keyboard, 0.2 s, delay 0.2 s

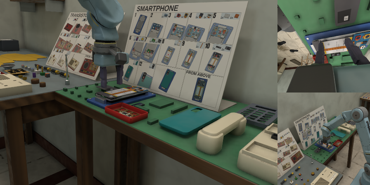R -91 171 677, 1 100 0, 69 0 72, 50. Camera 222, 1 28 96, 100 -4 0

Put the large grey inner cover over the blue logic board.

> a7 f10 w21
